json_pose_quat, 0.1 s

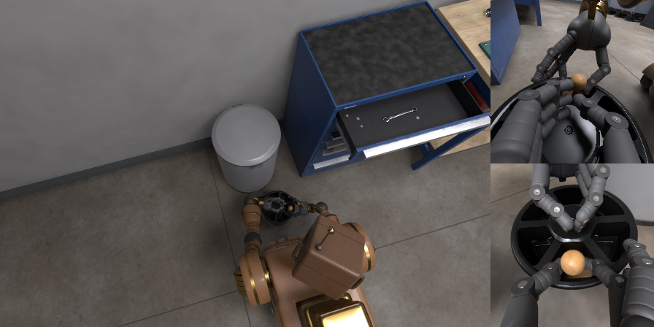R 400 -137 142, 31 67 -67, 90 -43 0, 15, tips 0 -16 145, 23 77 146, 0 17 146, -23 83 144. L 431 -84 167, -30 -88 -36, -95 30 5, 0, tips 0 10 145, 23 -8 147, 0 -8 146, -23 -8 146. Camera 101 205 1975, 36 -7 -93, -27 -96 -3
{"right": {"position": [0.400, -0.137, 0.142], "rotation": [0.216, -0.773, -0.490, -0.341], "gripper": 0.015, "thumb": [0.000, -0.016, 0.145], "index": [0.023, 0.077, 0.146], "middle": [0.000, 0.017, 0.146], "ring": [-0.023, 0.083, 0.144]}, "left": {"position": [0.431, -0.084, 0.167], "rotation": [0.466, 0.499, -0.657, 0.318], "gripper": 0.000, "thumb": [0.000, 0.010, 0.145], "index": [0.023, -0.008, 0.147], "middle": [0.000, -0.008, 0.146], "ring": [-0.023, -0.008, 0.146]}}

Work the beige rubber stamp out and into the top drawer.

{"right": {"position": [0.395, -0.150, 0.150], "rotation": [0.218, -0.771, -0.489, -0.344], "gripper": 0.000, "thumb": [0.000, 0.013, 0.128], "middle": [0.000, -0.027, 0.117], "ring": [-0.023, 0.088, 0.140]}, "left": {"position": [0.426, -0.083, 0.157], "rotation": [0.465, 0.505, -0.658, 0.310], "middle": [0.000, -0.008, 0.147], "ring": [-0.023, -0.022, 0.151]}}
